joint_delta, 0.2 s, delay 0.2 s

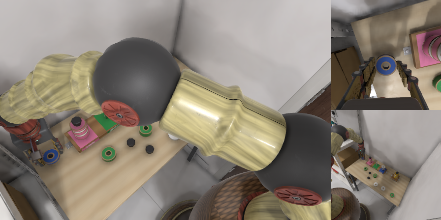R joints -49 43 26 64 0 46 38, 496 540 50, 0 0 -100, 19 -98 0, 53. Torso joints 255. Base. Camera 113 351 793, 48 -30 -82, -37 -92 12

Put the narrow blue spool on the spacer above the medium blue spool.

R537400497564500542463489 B500500500
